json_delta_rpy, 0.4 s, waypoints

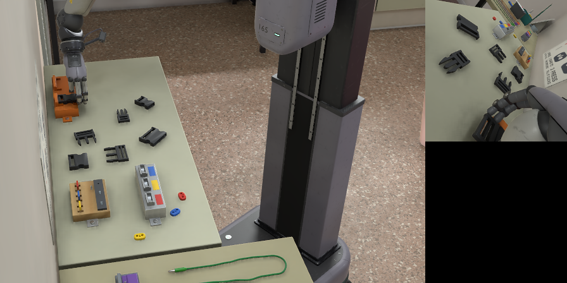R 441 -372 40, 2 0 -100, 54 84 1, 36, tips 11 14 105, 20 62 106, 5 63 106, -8 36 47. Base. Camera 1320 966 1058, -58 -56 -59, -71 70 3

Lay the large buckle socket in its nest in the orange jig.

{"arm": {"position": {"x": 1.4, "y": 1.4, "z": 14.0}, "rotation": {"roll": -0.2, "pitch": 0.2, "yaw": 0.0}, "grip": 0.86, "thumb": {"thumb_x": 1.0, "thumb_y": -16.0, "thumb_z": 0.0}, "index": {"index_x": 0.0, "index_y": 18.1, "index_z": 0.1}, "middle": {"middle_x": 0.0, "middle_y": 18.0, "middle_z": 0.0}, "ring": {"ring_x": 0.1, "ring_y": -2.3, "ring_z": 7.7}}, "base": {"forward": 0.2, "left": 0.3, "turn_left": 0.0}}
